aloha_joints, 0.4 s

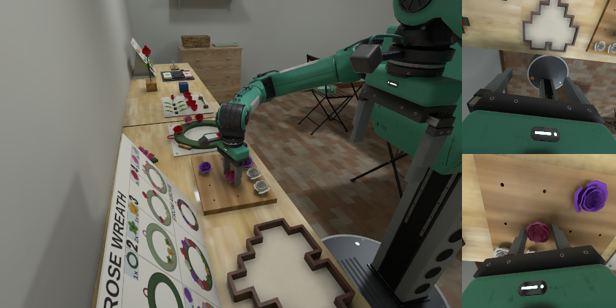R joints 62 39 -72 104 68 -94 41, 560 -174 41, 0 0 -100, 34 -94 0, 54. L joints 106 52 -80 128 -67 101 -100, 409 200 326, 0 0 -100, 0 -100 0, 110. Torso joints 577. Camera 715 477 520, -19 -84 -51, -98 22 1
[1.855, 0.901, -1.390, 2.236, -1.178, 1.771, -1.750, 1.00, 1.079, 0.677, -1.258, 1.810, 1.193, -1.647, 0.708, 0.49, 0.577]

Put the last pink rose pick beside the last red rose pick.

[1.855, 0.901, -1.391, 2.236, -1.178, 1.771, -1.751, 1.00, 1.080, 0.676, -1.258, 1.806, 1.194, -1.647, 0.706, 0.31, 0.577]
